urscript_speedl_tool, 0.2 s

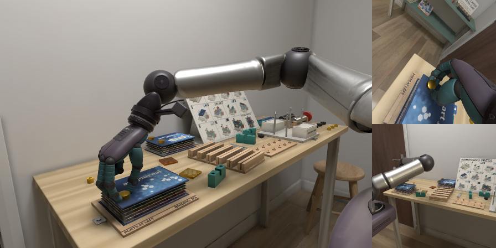R -133 236 451, 0 100 0, -75 0 -66, 13, tips 11 36 123, 25 66 125, 6 63 124, -10 40 63, -21 39 57. Base. Camera 298, -1 21 98, 100 3 0

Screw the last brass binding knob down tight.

speedl(in_tool([0.002, 0.002, -0.001, 0.01, 0.00, 0.04]), a=5)
rq_move(255)
set_thumb([0.000, 0.000, 0.000])
set_index([0.000, 0.000, 0.000])
set_middle([-0.001, -0.006, -0.003])
set_ring([0.000, 0.000, -0.005])
set_little([-0.001, 0.003, -0.006])
set_base([0.000, 0.000, 0.00])
